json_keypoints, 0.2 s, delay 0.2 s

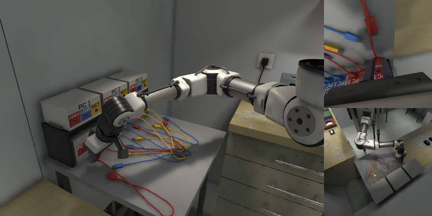R 774 198 51, 49 10 -87, -19 98 0, 20. Base. Camera 250 507 502, 56 -71 -43, -77 -63 3
{"arm": {"points": [715.1, 186.1, 155.2, 777.4, 178.3, 51.1, 769.7, 217.2, 51.1]}, "base": [0.0, 0.0, 0.000]}

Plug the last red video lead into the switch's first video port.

{"arm": {"points": [722.2, 175.1, 154.0, 782.8, 177.1, 50.0, 778.9, 196.7, 50.0]}, "base": [0.1, 0.0, 0.000]}
